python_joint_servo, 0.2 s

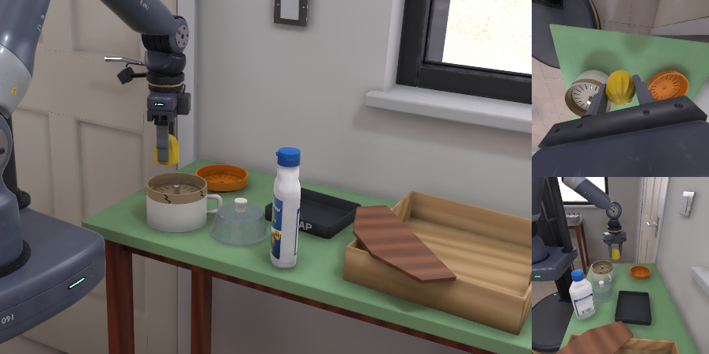R joints -94 40 86 0 54 66, 29 465 822, 0 0 -100, -47 88 0, 45. Torso joints 411. Base. Camera 867 -544 1277, -48 80 -36, 85 53 4
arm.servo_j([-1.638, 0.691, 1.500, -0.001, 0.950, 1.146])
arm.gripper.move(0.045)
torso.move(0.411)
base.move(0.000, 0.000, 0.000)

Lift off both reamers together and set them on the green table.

arm.servo_j([-1.668, 0.791, 1.478, -0.001, 0.865, 1.150])
arm.gripper.move(0.040)
